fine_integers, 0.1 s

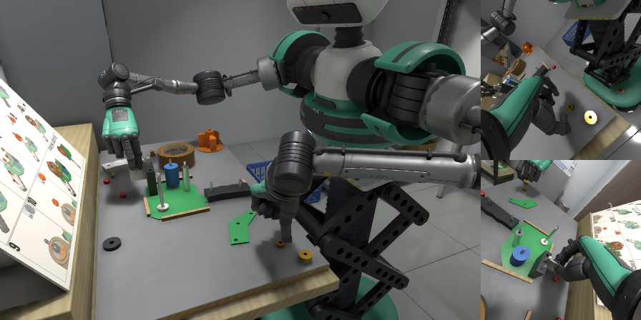R 578 -83 105, -2 6 -100, 5 100 6, 0, tips 15 40 124, 24 52 126, 7 52 125, -10 43 56, -22 42 51. L 342 220 61, 1 0 -100, 26 97 0, 25, tips 16 -19 107, 16 -75 108, 6 -43 75, -10 -40 66, -21 -39 60. Base. Camera 587 643 440, -33 -84 -43, -93 36 -1
57826,-8280,10460,-722,-31149,-982,0,1529,3989,12401,2415,5157,12572,710,5237,12506,-1050,4269,5583,-2223,4189,5062,34238,21972,6070,4106,31049,-13,2510,1628,-1891,10655,1625,-7474,10779,613,-4330,7464,-969,-4032,6613,-2128,-3898,5991,0,0,0

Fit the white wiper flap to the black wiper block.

57849,-8271,8327,-723,-31158,-997,0,1696,5354,11878,2194,4390,12278,546,4584,12183,-1071,4288,5571,-2182,4190,5047,34241,21965,6069,4107,31049,-12,2533,1688,-1882,10654,1662,-7484,10822,614,-4331,7474,-970,-4033,6596,-2052,-3881,5974,7,19,-2
